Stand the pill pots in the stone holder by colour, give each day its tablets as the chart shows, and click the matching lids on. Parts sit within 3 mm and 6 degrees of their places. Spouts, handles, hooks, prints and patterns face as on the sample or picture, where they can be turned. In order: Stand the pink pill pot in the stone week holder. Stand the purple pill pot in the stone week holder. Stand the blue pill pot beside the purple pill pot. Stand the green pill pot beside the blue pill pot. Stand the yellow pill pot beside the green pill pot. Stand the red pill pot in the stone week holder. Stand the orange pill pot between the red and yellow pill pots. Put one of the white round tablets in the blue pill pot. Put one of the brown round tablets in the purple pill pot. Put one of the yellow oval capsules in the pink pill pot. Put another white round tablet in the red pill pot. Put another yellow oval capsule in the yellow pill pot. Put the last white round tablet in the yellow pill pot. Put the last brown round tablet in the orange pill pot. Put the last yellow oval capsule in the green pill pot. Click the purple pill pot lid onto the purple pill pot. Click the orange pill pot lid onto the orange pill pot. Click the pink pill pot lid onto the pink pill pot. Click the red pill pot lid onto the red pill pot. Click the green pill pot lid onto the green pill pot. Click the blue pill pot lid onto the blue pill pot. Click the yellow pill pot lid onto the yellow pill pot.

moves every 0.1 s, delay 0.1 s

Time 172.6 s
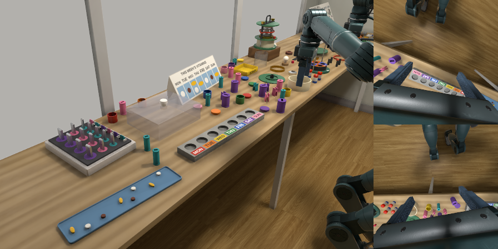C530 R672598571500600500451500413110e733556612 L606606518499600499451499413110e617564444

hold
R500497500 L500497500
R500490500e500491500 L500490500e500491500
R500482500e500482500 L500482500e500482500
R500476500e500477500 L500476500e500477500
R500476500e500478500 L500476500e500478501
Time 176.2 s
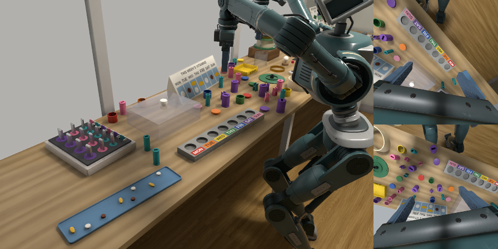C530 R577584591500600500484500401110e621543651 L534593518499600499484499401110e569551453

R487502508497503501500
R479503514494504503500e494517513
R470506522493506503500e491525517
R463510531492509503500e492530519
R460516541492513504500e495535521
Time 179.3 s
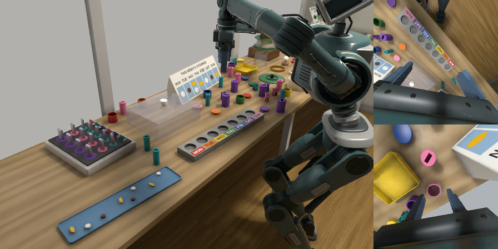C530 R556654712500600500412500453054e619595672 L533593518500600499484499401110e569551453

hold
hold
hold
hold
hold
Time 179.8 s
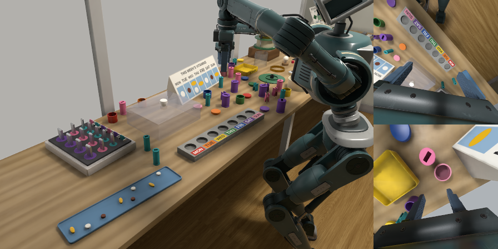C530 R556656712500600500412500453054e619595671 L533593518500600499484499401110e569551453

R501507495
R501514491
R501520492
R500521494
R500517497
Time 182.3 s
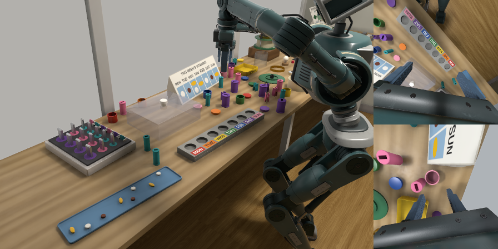C530 R555651702497600492405500530054e624594673 L533593518500600499484499401110e569551453

R498501489498518501500
R498502490498518501500
R498503491499518501500
R498505491499518502500
R499507493498518502500
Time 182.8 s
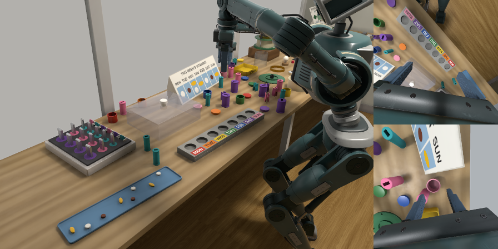C530 R554651696492599490420500560054e628595674 L533593518500600499484499401110e569551453

R499508494498518502500
R498508496499518502500
R499509497499518501500
R499507499499513501500
R499505500499508501500
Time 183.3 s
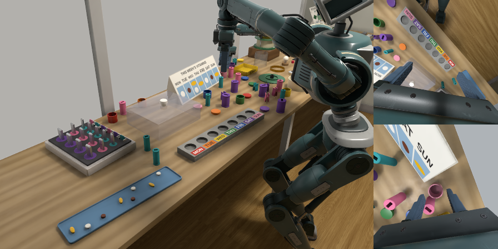C530 R554655693486599491445500583054e632596675 L533593518500600499484499401110e569551453

R500503500500504501500
R500502500500502500500
R500501500500501500500
hold
hold
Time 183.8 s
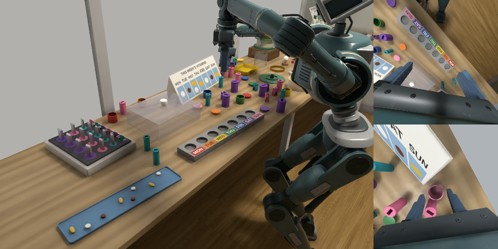C530 R553657693485598492452500588054e633596675 L533593518500600499484499401110e569551453

hold
hold
R500504500500503500500
R500510500500506500500
R500516500500505500500e498499501
R500519499500503500500
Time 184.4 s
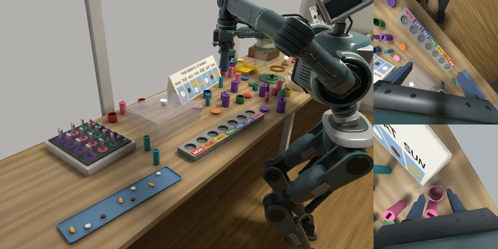C530 R553660693484598493457500590054e633597675 L533593518500600499484499401110e569551453

R500516499
R500512500
R500506501
R500502500
hold
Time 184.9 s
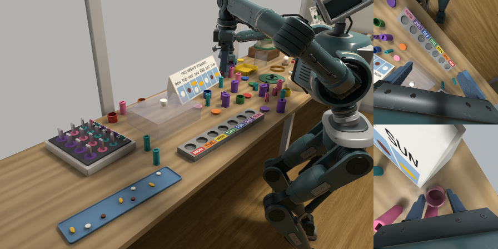C530 R553666693484598493458500591054e632597675 L533593518500600499484499401110e569551453

hold
R500500500500500500478
hold
hold
hold
hold
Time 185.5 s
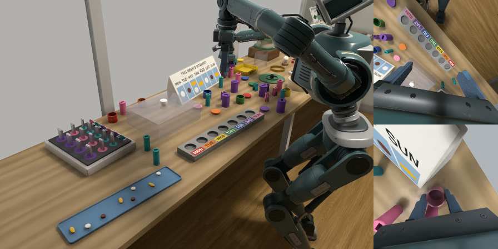C530 R553666693484598493458500591043e632597675 L533593518500600499484499401110e569551453

hold
R500486500
R500472500
R500458497
R501452492
R503457478
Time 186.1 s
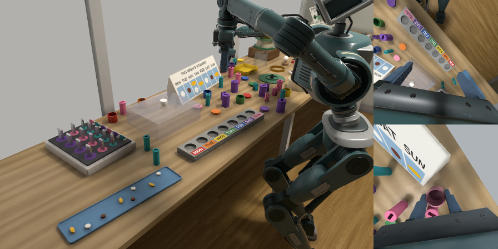C530 R553656692484598493458500591043e634595675 L533593518500600499484499401110e569551453

R505469464
R506483453500499500500
R506494448
R507500446
R507501446499499500500
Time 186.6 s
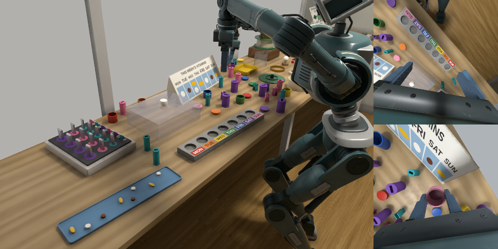C530 R556641673484598494458499591043e640593675 L533593518500600499484499401110e569551453

R507501445
R506501445
R506501445499499499500
R507500446e485496499 Le500500500
R507500445500499500500e481494498
